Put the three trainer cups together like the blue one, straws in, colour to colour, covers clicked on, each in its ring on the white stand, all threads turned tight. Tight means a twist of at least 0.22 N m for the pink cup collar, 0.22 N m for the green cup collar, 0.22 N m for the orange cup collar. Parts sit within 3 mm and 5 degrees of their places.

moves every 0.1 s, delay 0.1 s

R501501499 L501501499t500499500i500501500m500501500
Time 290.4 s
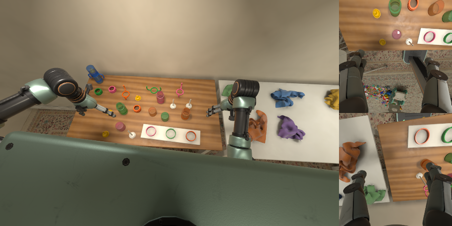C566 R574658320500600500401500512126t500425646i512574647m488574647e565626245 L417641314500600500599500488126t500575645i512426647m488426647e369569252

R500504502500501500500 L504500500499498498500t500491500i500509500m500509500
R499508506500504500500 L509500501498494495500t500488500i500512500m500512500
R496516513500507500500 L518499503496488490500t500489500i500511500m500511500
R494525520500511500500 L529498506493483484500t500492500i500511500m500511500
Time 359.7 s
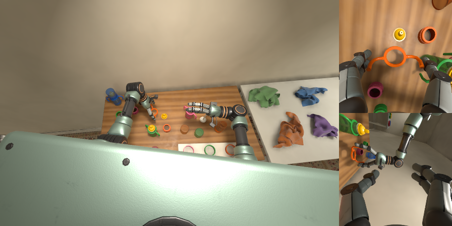C566 R528645323401500512497404472072t500455645i512544646m488544646e575626240 L477691344534594495515490402112t500566646i512440648m488434646e450623269

R493501500 L534462479504516466500
L537463478506515465500
L536464478508514464500
L534462479510512463500
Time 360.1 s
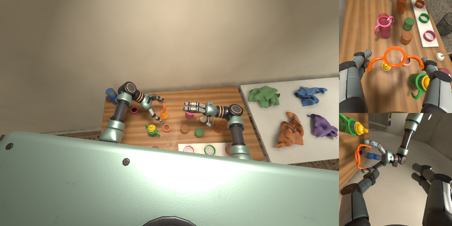C566 R525645323401500512497404472072t500455645i512544646m488544646e572626240 L493674335572568489488496401112t500566646i512440648m488434646e443625264

R500501499 L528459481512509463500
L522458485513506464500
L515459487512503467500
L510464491510501472500
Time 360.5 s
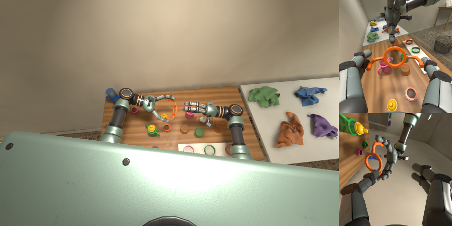C566 R525645323401500512497404472072t500455645i512544646m488544646e572626240 L504655328596526487480523405112t500566646i512440648m488434646e441626258

L506473493508500479500
L503483496505500486500
L501492498502500493500
L500498499
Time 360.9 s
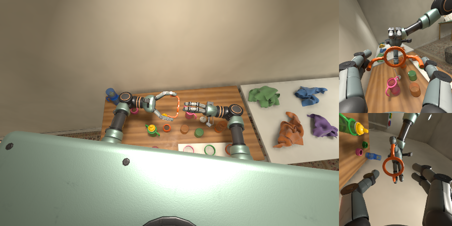C566 R525645324401500512497404472072t500455645i512544646m488544646e572626240 L507644326599501488488537408112t500566646i512440648m488434646e441626256

hold
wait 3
R501501498
hold
hold
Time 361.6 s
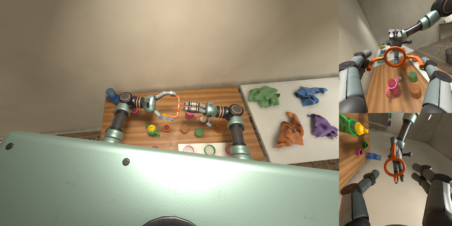C566 R525645323401500512497404472072t500455645i512544646m488544646e572626240 L507644326599500488489537408112t500566646i512440648m488434646e441626256

hold
R498501500
R496501501501500501500
R492502502501499502500 Lm500508502
R489503503
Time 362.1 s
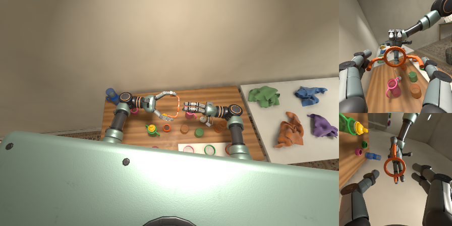C566 R524646324401499512498404471072t500455645i512544646m488544646e571626241 L507644326599500488489537408112t500566646i512440648m488434646e441626256

R485503504500499501500
R484502503t500504500i500496500m500496500
R487501501t500512500i500488500m500488500
R492500500t500504500i500497500m500497500
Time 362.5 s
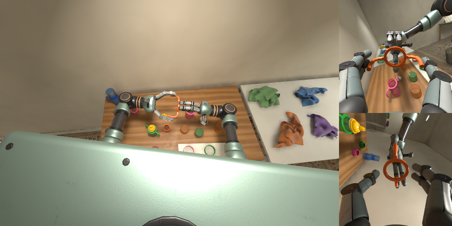C566 R518646325401497511499404471064t500459645i512540646m488540647e566626243 L507644326599500488489537408112t500567646i512440648m488434647e441626256

R496500499t500502500i500498500m500498500
Rt500501500i500499500m500499500
Rt500507500i500495500m500494500
R500501499t500503500i500497500m500497500
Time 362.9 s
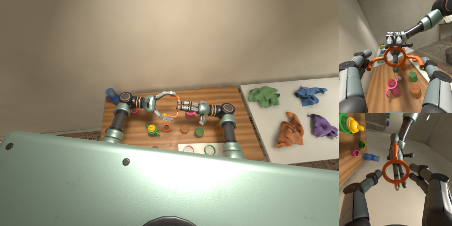C566 R516646326401498511499404471058t500462645i512537646m488537647e565626243 L507644326599500488489537408112t500567646i512440648m488434647e441626256

Rt500501500i500499500m500499500
Rt500505499i500496499m500496499
Rt500511498i500492499m500492499 Lt500497501m500506502
Rt500514497i500490498m500490498 L500500499501500500500t500499500m500502500
R500501499499500500500i500490499 Lt500501500i500499500m500499500
Rt500514497i500489498m500489498 Lt500502500i500497500m500498500
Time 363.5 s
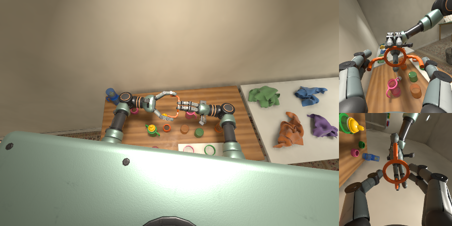C566 R516646326401498511499404472053t500465645i512535646m488535646e565626243 L507644326599500488489538408114t500568646i512440648m488434646e441626256

R501501499501500500500i500489499 L499501499t500503500i500496500m500496500
R504501498 L496501499t500504500i500495500m500495500
R509501497 L491501499t500500501i500501499m500505500
R517505494500499496500 L481502501499500500500t500485500i500509499m500513500
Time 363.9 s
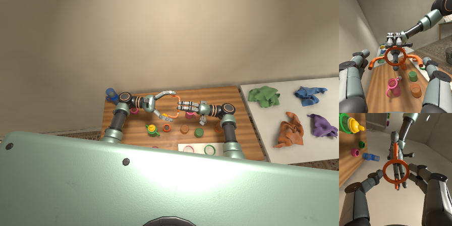C566 R517646325401498511499404471053t500465645i512535647m488535646e566626243 L506644326599500488489538408122t500571646i512435648m488429646e441626256

R523510490500498490500 L472503502498500500500t500486500i500509499m500512500
R530517484500497483500 L466503503498500500500t500489499i500510499m500511500
R535522479500496477500 L464503504498500501500t500495499i500510500m500512500
R538525476500496472500 L471502503498500501500t500496500i500511500m500512500
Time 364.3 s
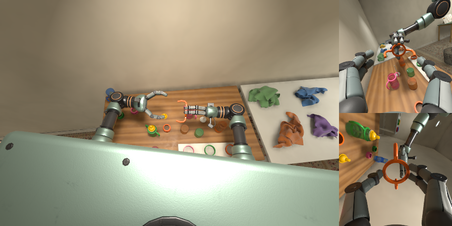C566 R530653319402520507479407471053t500465645i512535647m488535646e576626238 L491645327599500488488535407092t500557646i512449647m488446647e430624258

R541526474501495468500 L480501502498500500500t500495500i500512500m500512500
R544525476501496466500 L491501501t500492500i500511500m500512500
R544523483501497466500 Lt500491500i500505500m500511500
R544524492501498466500 L500501499t500491500i500505500m500505500
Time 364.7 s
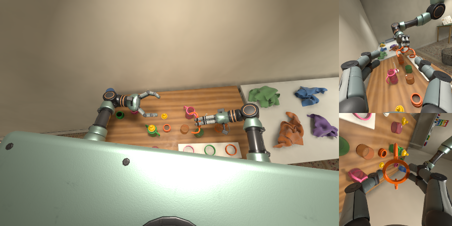C566 R549665310423564502439428467053t500465645i512535647m488535646e585624230 L486645328599500488488533406071t500549646i512461647m488461647e426623259

R543526500502499467500 Lt500491500i500504500m500504500
R543526508502500467500 Lt500491500
R544526513502500466500 Lt500501500m500503500
R543522515501500467500 Lt500498499i500505499m500505499
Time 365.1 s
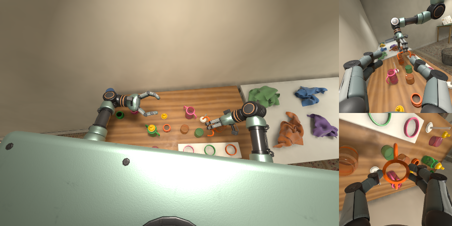C566 R569676313462592504413466465053t500465645i512535647m488535646e583625231 L486645328599500488488533406058t500540646i512464647m488464647e426623259

R542519514501501467500 Li500501500m500501500
R536515511500501470500 Lt500494499i500503499m500502499
R527514507500500474500 Lt500497500i500499500m500498500
R516512504500500481500 Lt500498500i500501500m500501500
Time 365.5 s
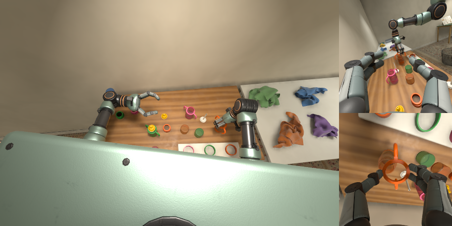C566 R584682317500600504406501466053t500465645i512535647m488535646e577626235 L486645328599500488488533406054t500538645i512467646m488467646e426623259

R506510501500500488500 Li500498501m500498501
R501506500
Li500499500m500499500
hold
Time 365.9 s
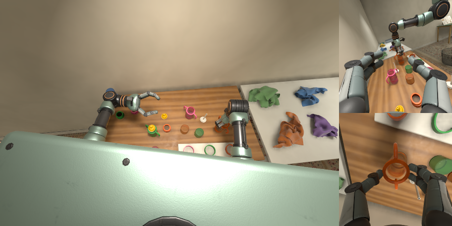C566 R588685318514599505407515466053t500465645i512535647m488535646e570627237 L486645328599500488488533406055t500537645i512465647m488465647e426623259

hold
hold
hold
R500503500499501500500
R501505501498501500500
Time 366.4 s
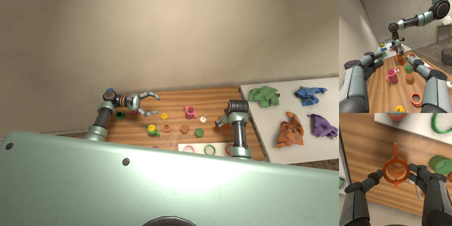C566 R588685318514599504407515466053t500465645i512535647m488535646e570627237 L486645328599500488488533406054t500537645i512465647m488465646e426623259

R501506501
R501506500
hold
R503502500500500501500
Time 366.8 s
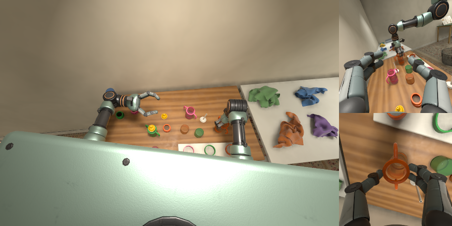C566 R588687319514599502407514466053t500465645i512535647m488535646e570626238 L486645328599500488488533406054t500537645i512465647m488465646e426623259

R503502500499500503500
R502502500498500506500
R502503500497500509500
R502504499497500509500
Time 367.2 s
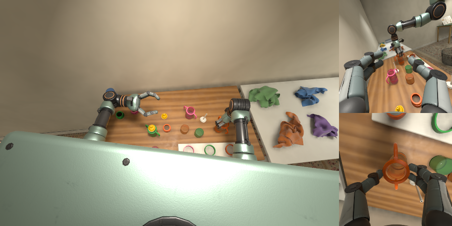C566 R589688319506600500406506466053t500465645i512535647m488535646e575626241 L486645328599500488488533406054t500537645i512465647m488465646e426623259

R501504499498500507500
R499505499499500504500
R499506499
R499507499
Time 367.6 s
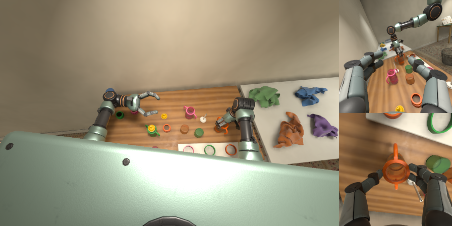C566 R589690319499600497406499466053t500465645i512535647m488535646e577625242 L486645328599500488488533406054t500537645i512465647m488465646e426623259

R499507499
R499507499
R500507499
R500506499
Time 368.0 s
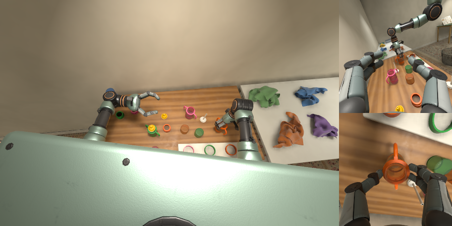C566 R588693319499600498406499466053t500465645i512535647m488535646e577625242 L486645328599500488488533406054t500537645i512465647m488465646e426623259

hold
hold
R500501499
hold
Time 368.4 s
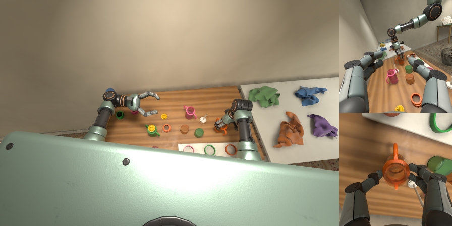C566 R588694319499600498406499466053t500465645i512535647m488535646e577625242 L486645328599500488488533406054t500537645i512465647m488465646e426623259

Rt500510498i500491498m500492499
Rt500503500i500497500m500497500
R500500499500501500500t500499500i500501500m500501500
R500498499500500500500t500498500i500502500m500502500
R500495499t500497500i500504500m500503500
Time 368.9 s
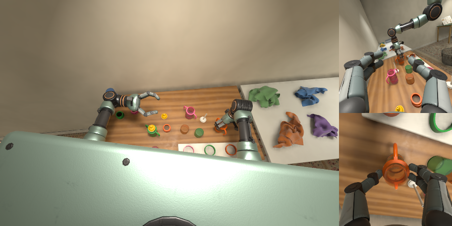C566 R588693319499600497406499466056t500463645i512537647m488536646e577625242 L486645328599500488488533406054t500537645i512465647m488465646e426623259

R501489499t500496500i500504500m500504500
R500484499500501500500t500494500i500505500m500505500
R497480502500507500500t500496500
R493479504500515500500t500505500i500495500m500495500
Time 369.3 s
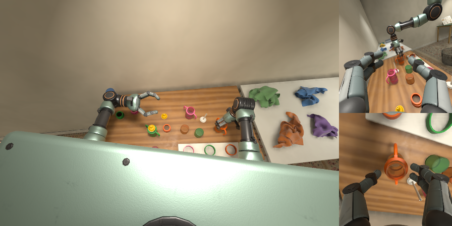C566 R588687319500600498405499470066t500458645i512541647m488541646e577625242 L486645328599500488488533406054t500537645i512465647m488465646e426623259

R486481511500526500500t500512500i500488500m500488500
R478487517500535499500t500512500i500488500m500488500
R469495524501543499500t500512500i500488500m500488500
R464503527501547499500t500512500i500488500m500488500
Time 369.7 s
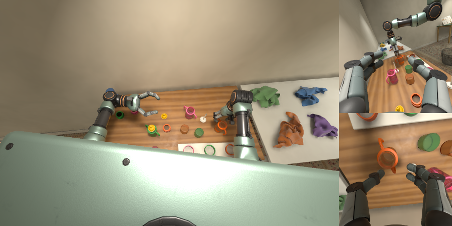C566 R581681325499600498400500509045t500469645i512531647m488530646e573625246 L486645328599500488488533406054t500537645i512465647m488465646e426623259

R464507526501544499500t500502500i500498500m500499500
R470508522501537499500t500506499i500495499m500495499
R478509515501527500500t500501500i500498500m500499500
R487507509501518500500t500506499i500495499m500495499
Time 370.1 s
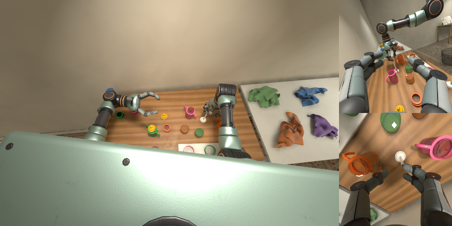C566 R567684336500600500425500566028t500477645i512523646m488523646e559622257 L486645328599500488488533406054t500537645i512465647m488465646e427623259

R494504504500509500500t500502500i500497500m500498500
Rt500503500
R501501499t500507498i500495499m500495499
Rt500501500i500499500m500500501
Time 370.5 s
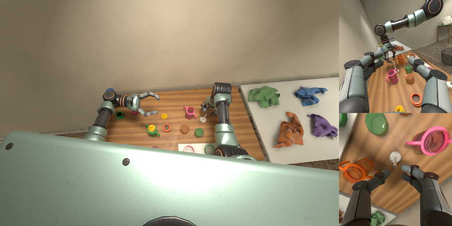C566 R565685337500600499431500572023t500480645i512520646m488521646e558622258 L486645328599500488488533406054t500537645i512465647m488465646e426623259

Rt500505499i500496499m500496499
Rt500496502i500501501m500500501
R500503498t500497501
R501507498501500500500
R501517498
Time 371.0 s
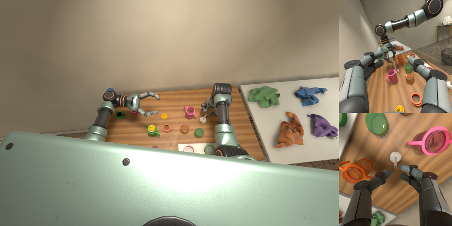C566 R565686337500600500430500572021t500481645i512519647m488519647e558622258 L486645328599500488488533406054t500537645i512465647m488465646e426623259

R501528498
R500535499
R500540500
R500535500
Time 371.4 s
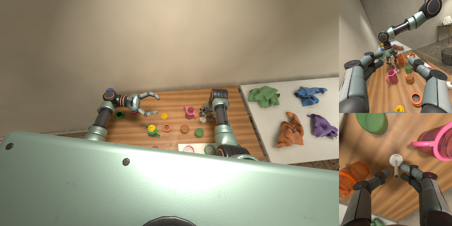C566 R565700337500600500430500572022t500480645i512519647m488519647e560621260 L486645328599500488488533406054t500537645i512465647m488465646e426623259

R500526499
R500515499
R500506499
hold
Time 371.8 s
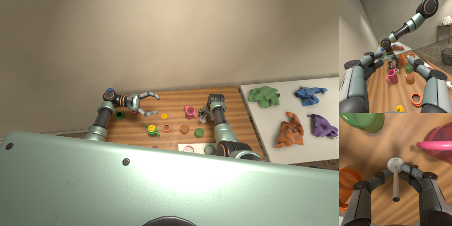C566 R565707337500600500430500572022t500480645i512519647m488519647e560620263 L486645328599500488488533406054t500537645i512465647m488465646e426623259

hold
hold
R500502499
R500503500t500504500i500495500m500496500
Rm500495500
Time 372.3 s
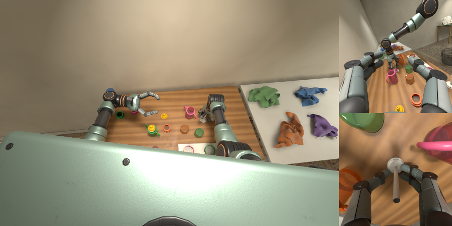C566 R565707337500600500430500572022t500480645i512519647m488519647e560620263 L486645328599500488488533406054t500537645i512465647m488465646e426623259

R500502500t500505500i500494500m500495500
Rt500505500i500494500m500495500
Rt500504500i500494500m500495500
Rt500505500i500494500m500495500
